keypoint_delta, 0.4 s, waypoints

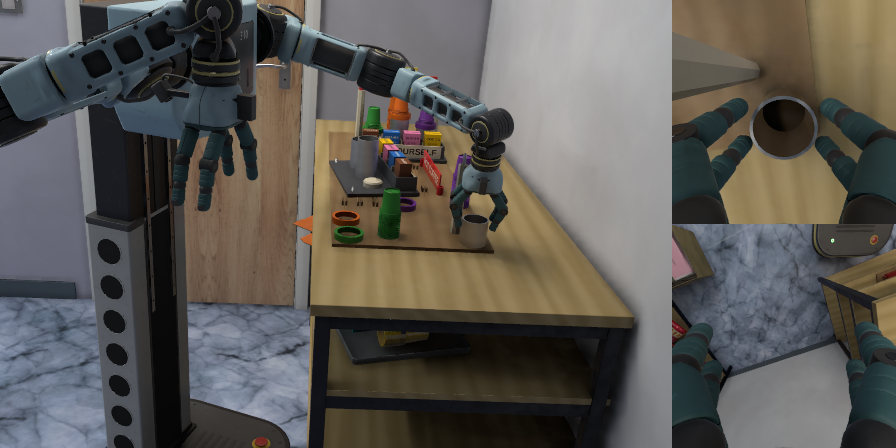R -140 311 866, 0 100 0, 35 0 94, 112, tips 19 -66 131, 19 66 131, -19 66 131, -19 -66 131. L 336 553 1393, 3 98 20, 99 0 -16, 58, tips 19 37 131, 19 -37 131, -19 -37 131, -19 37 131. Base. Camera 619, 2 39 92, 100 -6 0

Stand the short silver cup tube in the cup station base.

R500500500500500499500500500t500500500i500500500m500500500r500500500 L499516501505500497497500500i500499500m500500500r500500500 B500500500
